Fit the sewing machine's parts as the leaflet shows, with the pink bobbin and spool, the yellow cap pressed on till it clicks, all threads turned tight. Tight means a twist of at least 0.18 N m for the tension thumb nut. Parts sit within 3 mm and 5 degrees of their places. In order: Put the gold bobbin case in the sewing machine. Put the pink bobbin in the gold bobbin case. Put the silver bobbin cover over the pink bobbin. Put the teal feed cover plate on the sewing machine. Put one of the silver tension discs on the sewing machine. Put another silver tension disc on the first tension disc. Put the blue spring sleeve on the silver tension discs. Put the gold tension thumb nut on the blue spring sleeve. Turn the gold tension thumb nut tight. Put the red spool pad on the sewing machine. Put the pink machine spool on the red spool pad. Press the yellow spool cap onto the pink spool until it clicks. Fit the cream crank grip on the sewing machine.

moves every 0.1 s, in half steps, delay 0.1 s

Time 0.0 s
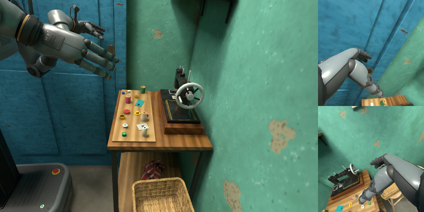C530 R461536375534557575589508454096t517487622i529606624m506607625r482607621e363559310 L427545512584548526524510403096t517513622i529394624m506393625r482393621e342594496

hold
R499500503
R499500507506500499500
R500498518513498500500e499506503
R500496529522496500500e500508504
R501494539533496500500e497514508
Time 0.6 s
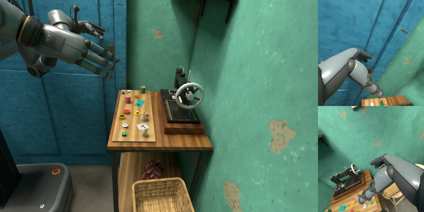C530 R461536377533553578589510455096t517487622i529606624m506607625r482607621e363560310 L427545512584548526524510403096t517513622i529394624m506393625r482393621e342594496

R499490549544496499500e494520512
R496484557552494502500e495524513
R493478559563494506500e495528518
R490472558572494508500e492532521
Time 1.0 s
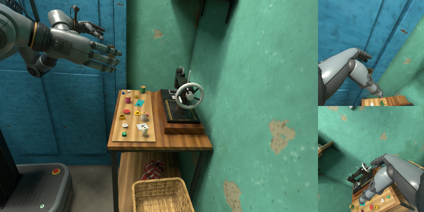C530 R461532389529522593590526465096t517487622i529606623m506607625r482607621e362565313 L427545512584548526524510403096t517513622i529394624m506393625r482393621e342594496

R490466553581494512500e491534524
R490460545592494516500e491536527
R490456531599494522500e490538529
R493460514606494527500e489538532
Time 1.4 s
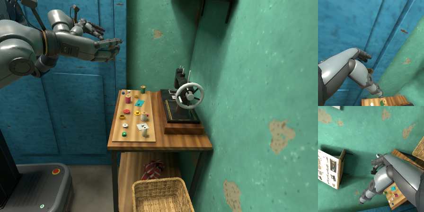C530 R458522400527466590586550494096t517487622i529606623m506607625r482607621e360572319 L427545512584548526524510403096t517513622i529394624m506393625r482393621e342594496

R499466498610494532500e487538537
R507480481616494535500e486540540
R512498470619496541500e485538543
R518522458623498544500e484538545
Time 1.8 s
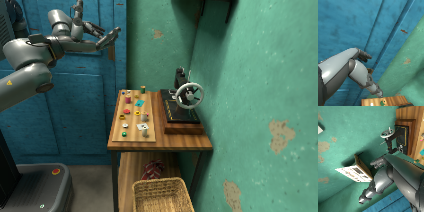C530 R459514396540417539571555544096t517487622i529606623m506607625r482607621e357580327 L427545512584548526524510403096t517513622i529394624m506393625r482393621e342594496

R519548456622500546500e483536548
R516572459622500548500e483534548
R511598468619504550500e483530548
R504618480615508552500e483528548
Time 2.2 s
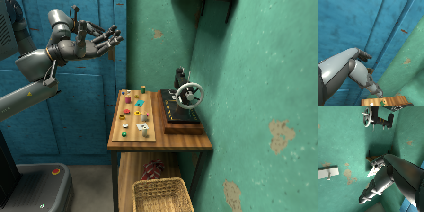C530 R464526385569436466557519580096t517487622i529606623m506607625r482607621e353588337 L427545512584548526524510403096t517513622i529394624m506393625r482393621e342594496

R492632497612512553500e483524548
R478638515605514554500e483522548
R464638531596518552500e483520548
R450632544585522553500e485516547
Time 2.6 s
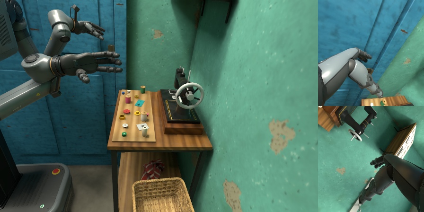C530 R462557384576509435565479573096t517487622i529606623m506607625r482607621e349592347 L427545512584548526524510403096t517513622i529394624m506393625r482393621e342594496

R438622552576522553500e484514545
R428608558566522551500e485512543
R424590558555522547500e488510539
R424574558546522545500e490506536
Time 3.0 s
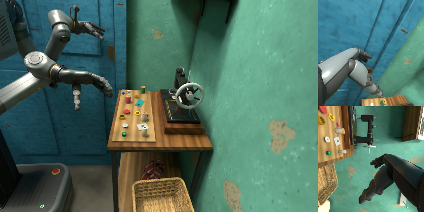C530 R446585396550567446585475547096t517487622i529606623m506607625r482607621e345595356 L427545512584548526524510403096t517513622i529394624m506393625r482393621e342594496

R426560553537520540500e491506533
R432546548530518535500e491504528
R441534539523514529500e494504525
R453524531516512524500e496502520
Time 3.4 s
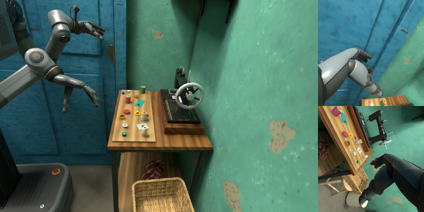C530 R430597408521590461595491529096t517487622i529606623m506607625r482607621e343596361 L427545512584548526524510403096t517513622i529394624m506393625r482393621e342594496

R464516522511508519500e498502514
R478508515508504512500e498500510
R490504507e498502505
Re501500502
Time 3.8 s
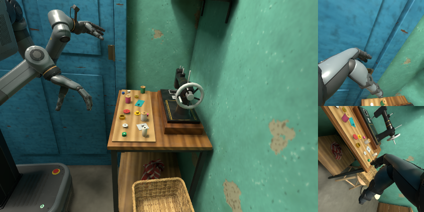C530 R423600412509594467597500524096t517487622i529606623m506607625r482607621e343596364 L427545512584548526524510403096t517513622i529394624m506393625r482393621e342594496

hold
hold
hold
B500500496
B500500486
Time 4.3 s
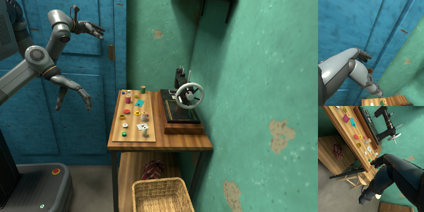C530 R422601412508594467597500524096t517487622i529606623m506607625r482607621e343596363 L428545512584548526524510403096t517513622i529394624m506393625r482393621e342594496

B500500472
R501500497500502500500 L501500497 B500500457
R500500496 B500500446
B500500437
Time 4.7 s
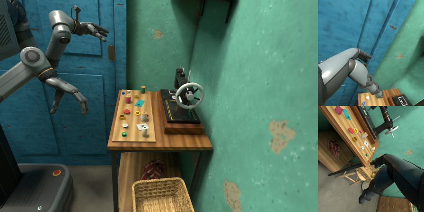C530 R421601403505594466599500514096t517487622i529606623m506607625r482607621e338596362 L435545502586548518515510402096t517513622i529394623m506393625r482393621e347594495

R499500498 L501498497 B500500430
B500500425
B500500423
B500500425
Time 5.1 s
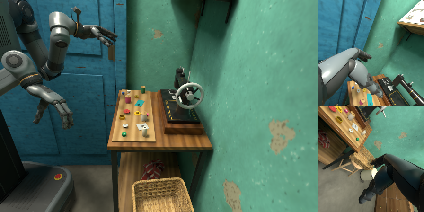C530 R413601380497594466600500491096t517487622i529606623m506607625r482607621e322596360 L451545472587548497491510401096t517513622i529394623m506393625r482393621e365594486

B500500429
B500500435
B500500444
B500500455
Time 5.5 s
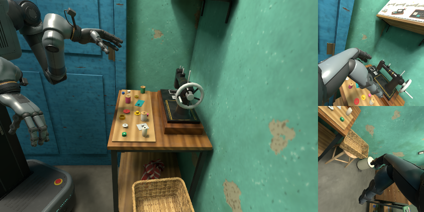C530 R403601363490594467596500471096t517487622i529606623m506607625r482607621e309596361 L457545446585548480472510404096t517513622i529394623m506393625r482393621e376594476

L499500503 B500500468
R501500502 B500500482
B501500492
L502500504 B503500490
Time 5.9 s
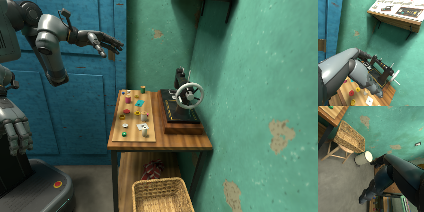C530 R398601357488594468594500465096t517487622i529606623m506607625r482607621e305596362 L458545437584548475466510407096t517513622i529394623m506393625r482393621e379594473

B507500478
L501502497 B511500463
B516499449
L502500495 B519499439
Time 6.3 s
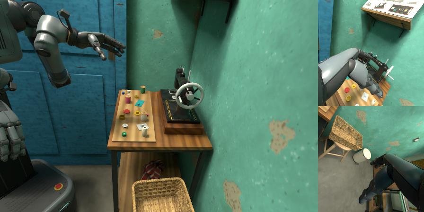C530 R396601349485594469590500456096t517487622i529606623m506607625r482607621e303596362 L463545423581548466457510410096t517513622i529394623m506393625r482393621e387594465

B521499432
R499500498 L499500498 B523498428
L497500499 B524498424
B524498424
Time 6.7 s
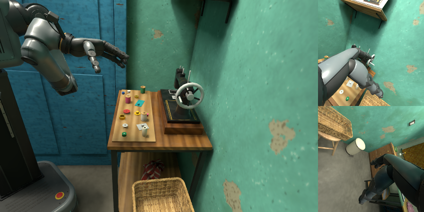C530 R386601329479594473578500438096t517487622i529606623m506607625r482607621e299596362 L468545387572548450439510422096t517513622i529394623m506393625r482393621e403594444

B523498428
B521498433
B519499441
L499498503 B516499450
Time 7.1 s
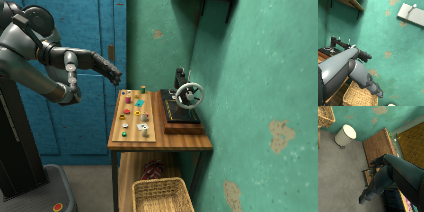C530 R373601313474594478564500423096t517487622i529606623m506607625r482607621e295596364 L465545353560548436424510436096t517513622i529394623m506393625r482393621e414594423

B512499461
B508499473
L500498504 B504499488
R502498504 L501498506 B502500500
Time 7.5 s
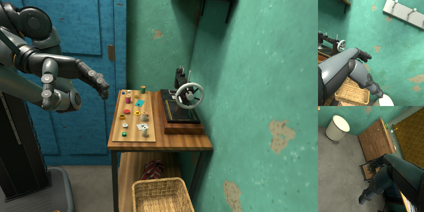C530 R367601307472594480557500418096t517487622i529606623m506607625r482607621e293596364 L462545339555549432419510442096t517513622i529394623m506393625r482393621e416594414

B502500509
B503500518
B505500526
R502500499500498500500 L502502499 B508500534
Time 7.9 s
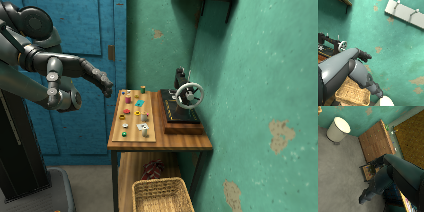C530 R372601308473594479561500421096t517487622i529606623m506607625r482607621e296596361 L466545344557548434421510439096t517513622i529394623m506393625r482393621e417594415

B510500541
L503500501 B511500549
L501500502 B512500555
R501500502 B514500562
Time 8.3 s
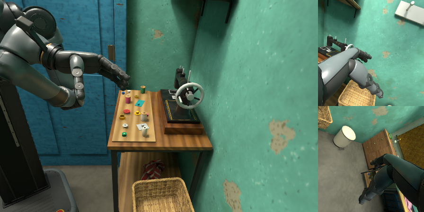C530 R386601309476594476570500429096t517487622i529606623m506607625r482607621e302596354 L474545355565548441429510430096t517513622i529394623m506393625r482393621e417594420

L501500502 B515501567
B516501573
B517501577
R503500501 B519501581
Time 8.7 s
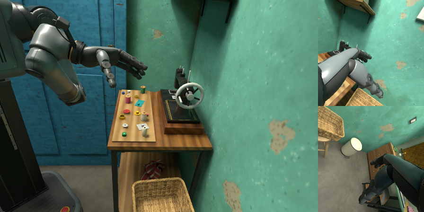C530 R411601315482594471584500446096t517487622i529606623m506607625r482607621e321596340 L487545380576548457446510416096t517513622i529394623m506393625r482393621e416594432

L499500503 B519501584
B519501586
B520502588
B520502589
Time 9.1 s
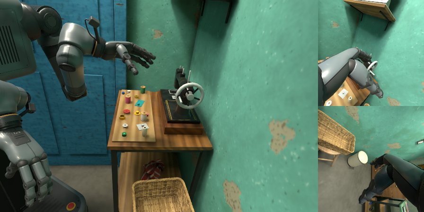C530 R433601326488594468594500465096t517487622i529606623m506607625r482607621e337596332 L493545406584548474465510407096t517513622i529394623m506393625r482393621e414594440

B520502587
B519502584
B519502583
B518502580
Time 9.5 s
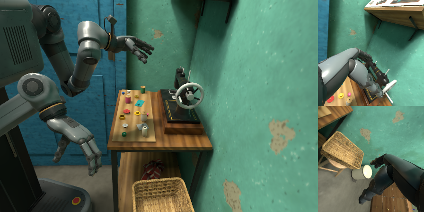C530 R457601347498594466600500493096t517487622i529606623m506607625r482607621e367596326 L493545441587548499493510401096t517513622i529394623m506393625r482393621e406594452

B517502576
B516501571
B516501566
B514501560
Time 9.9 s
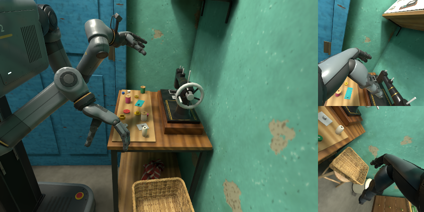C530 R471601368505594466599500514096t517487622i529606623m506607625r482607621e387596327 L486545467586548517514510401096t517513622i529394623m506393625r482393621e399594459

R499500498 L501500497 B513501555
B511501547
B509501539
B507501532
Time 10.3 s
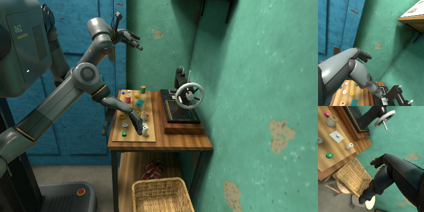C530 R478601383510594467596500529096t517487622i529606623m506607625r482607621e401596331 L478545483582548530529510405096t517513622i529394623m506393625r482393621e393594463

L499498498 B506501524
R499500498 B504501517
R500500496 L501500497 B502501509
L501500497
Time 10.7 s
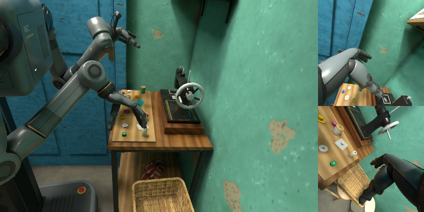C530 R480601389512594468594500534096t517487622i529606623m506607625r482607621e406596332 L475545489580548534534510406096t517513622i529394623m506393625r482393621e391594464

hold
hold
hold
hold
B500500500
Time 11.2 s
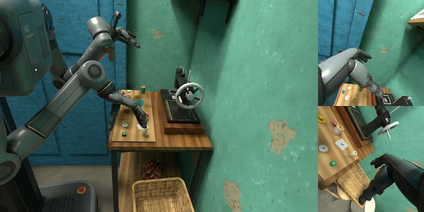C530 R480601389512594468594500534096t517487622i529606623m506607625r482607621e406596332 L475545489581548534534510406096t517513622i529394623m506393625r482393621e391594464

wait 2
Lm500501500
Lm500515500r501508501
Lm500547486r503537497
Li500501500m500555466r505562472
Lm500543454r504556453
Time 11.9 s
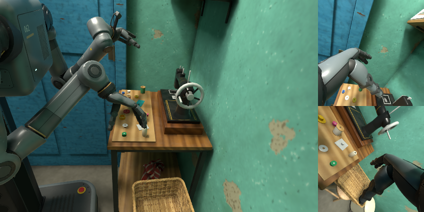C530 R480601389512594468594500534096t517487622i529606623m506607625r482607621e406596332 L475545489581548534534510406093t517513622i529394623m506413623r483406622e391594464

Lm500519464r502529451
hold
Lr500499490
Lr500499497
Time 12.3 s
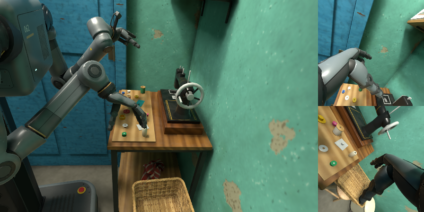C530 R480601389512594468594500534096t517487622i529606623m506607625r482607621e406596332 L475545489581548534534510406071t517513622i529395624m506456577r487460570e391594464

R504498500500496500500e511500490 L502506495502504504500t500495502i499510502
R514496502500486500500e524498480 L507520486503510512500t500489502i498516500
R526496503500476500500e526496476 L513534476505514520500t500489501i499515498
R535500503500470500500e526496476 L518546467507520523500t500489500i499512492e478504491
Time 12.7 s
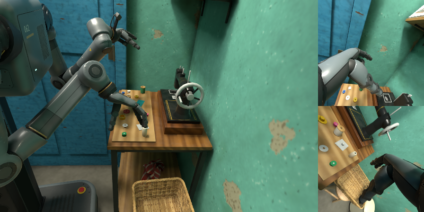C530 R482600389513594468592500538096t517487622i529606623m506607625r482607621e408596330 L475547487580551532530512405062t517508623i528404625m506456575r487459567e390594464

R537502504500466500500 L520556464508524527500t500491496i499511486e474508477
R540500505500464500500 L520558462508524527500t500488489i499511487e476506483
R540500505500462500500 L519556460508524527500t500487485i500503493e481500498
R540500505502464499500 L515558462507524530500t500490488i500503498
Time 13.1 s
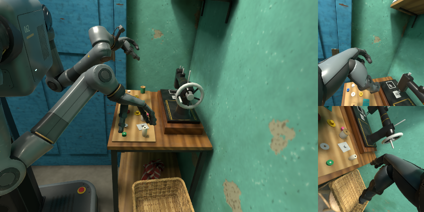C530 R490601390520594472580501560096t517487622i529606623m506607625r482607621e415595325 L479559479573564523512522403038t517493620i527422611m506456575r487459567e385595462

R539500503502464499500 L511562464507524530500t500494500i499507498m500500498r500500498
R539500503500464500500 L504564463509524529500t500502501i500501499m500500499r500500499
R539500503500464500500 L498562463508524527500t500499499i500503499
R542500504502464499500 L497558466507524528500t501491495i500507498m500500498r500500498e483496515
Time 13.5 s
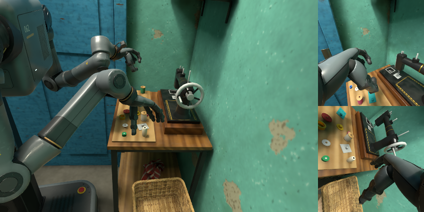C530 R500601392528594480558501581096t517487622i529606623m506607625r482607621e424592319 L481574470559579515487529405028t517485612i526426608m506456574r487459566e380595463

R542500504502464499500 L494556469507524530500t500499496i500499500m500500501r500500501
R539500503500464500500 L491554471507522530500t500499499i500501500m500501500r500501500
R535500503500468500500 L486556471507522530500t500504500i501494502m500500502r500500501
R528500502500474500500 L484556470508524527500
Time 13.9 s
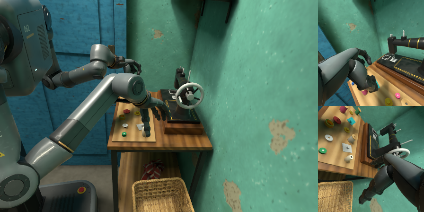C530 R509601393532594488534500594096t517487622i529606623m506607625r482607621e433588315 L479587463543590511465528411023t517482608i526428608m506457574r487460566e377594465

R519500502502484499500 L479558470508524527500
L476558469507524528500i500499500e487494515
L476558469507524530500
R500500500500500500500 L476560469507524530500
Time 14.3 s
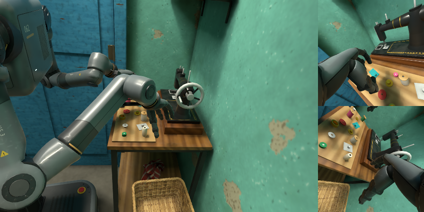C530 R512601393533594492525500597096t517487622i529606623m506607625r482607621e435587315 L474600456525596511444524421027t518483608i527425609m506456575r487459566e373593468

L476562469507522530500
L476560469508522527500
L476560469508524527500
L477558471507524528500e504498509
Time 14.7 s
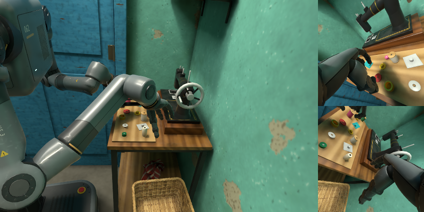C530 R512601393533594492525500597096t517487622i529606623m506607625r482607621e435587315 L469613450507599514427515433027t518483608i527425609m506456575r487459566e372593469

L483556477504518522500
L492554488503508512500
L497540495502502504500
hold
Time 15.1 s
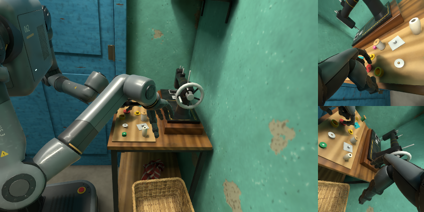C530 R512601393533594492525500597096t517487622i529606623m506607625r482607621e435587315 L466625446495598518419506441027t518483608i527425609m506456575r487459566e372593470

hold
hold
L500500500
hold
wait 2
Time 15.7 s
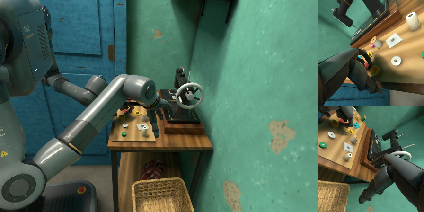C530 R512601393533594492525500597096t517487622i529606623m506607625r482607621e435587315 L465626446495598517419506441027t518483608i527425609m506456575r487459566e372593470

hold
L501514502t500498499i500501499m500500499
L503526501t500496499i500504499m500500497r500500498
L501520502t500495500i500505500m500500499r500500501
Lm500500501
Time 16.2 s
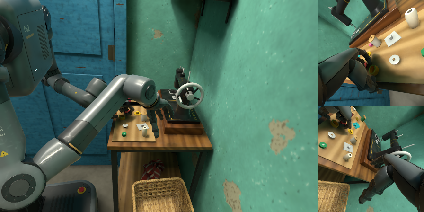C530 R512601393533594492525500597096t517487622i529606623m506607625r482607621e435587315 L466630446495598517419506441022t518480607i526428608m506456573r487459565e372593470

Lt500497500i500504500
L500500500i500505500
Lt500498500i500505500
Lt500498500i500505500
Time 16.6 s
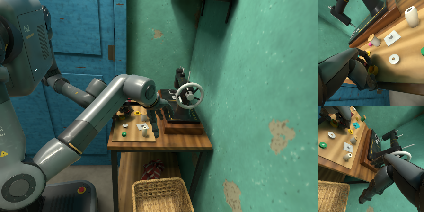C530 R512601393533594492525500597096t517487622i529606623m506607625r482607621e435587315 L466630446495598517419506441016t518477607i526433609m506456575r487459567e372593470

Lt500501500i500501500
Lt500498499i500502499m500500498r500500498
Lt500497499m500500497r500500497
Lt500495499i500504499
